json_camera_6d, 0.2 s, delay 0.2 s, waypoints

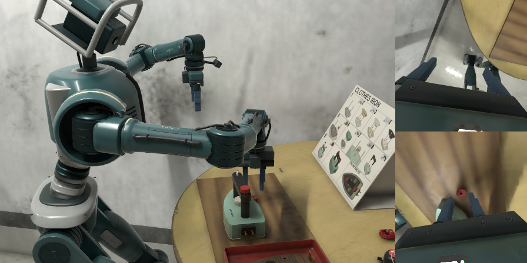R 168 163 1351, 2 94 35, 100 -1 -4, 36. L -6 -103 1602, 3 94 35, 10 35 -93, 110. Base. Camera 1467, -4 -94 -35
{"right": {"position": [0.168, 0.163, 1.351], "rotation": [0.035, -0.348, 0.937, 0.999, -0.011, -0.041], "gripper": 0.036}, "left": {"position": [-0.006, -0.103, 1.602], "rotation": [0.994, -0.067, 0.085, 0.103, 0.347, -0.932], "gripper": 0.110}, "base": [0.000, 0.000, 0.000]}

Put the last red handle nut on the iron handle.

{"right": {"position": [0.169, 0.184, 1.360], "rotation": [0.036, -0.351, 0.936, 0.999, -0.013, -0.043], "gripper": 0.036}, "left": {"position": [-0.006, -0.102, 1.602], "rotation": [0.994, -0.069, 0.085, 0.104, 0.341, -0.934], "gripper": 0.110}, "base": [0.000, 0.000, 0.000]}
